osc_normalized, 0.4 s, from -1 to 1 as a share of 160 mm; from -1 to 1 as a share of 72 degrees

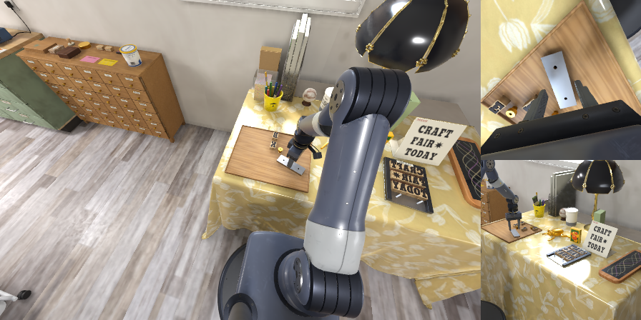R 523 60 55, 1 0 -100, -92 39 -1, 56. Base. Camera 10 172 751, 54 15 -83, 26 -96 0

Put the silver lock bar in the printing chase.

[0.003, 0.003, -0.143, 0.000, 0.000, 0.000, -0.02, 0.000, 0.000, 0.000]
